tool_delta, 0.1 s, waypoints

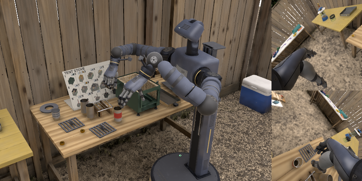R -140 832 1664, 3 100 3, -40 4 -92, 29, tips 15 25 125, 21 68 126, 4 69 126, -13 69 122, -28 72 110. L -15 661 1166, 0 100 0, 91 0 42, 96, tips 15 12 123, 21 -106 124, 4 -106 125, -13 -107 122, -28 -104 102. Base. Camera 1836, 0 46 89, 100 -1 0

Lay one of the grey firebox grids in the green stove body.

R499501501501501500501t499499500i500500500m500500500r500500500l500500500 L501498501500500500500 B500500408
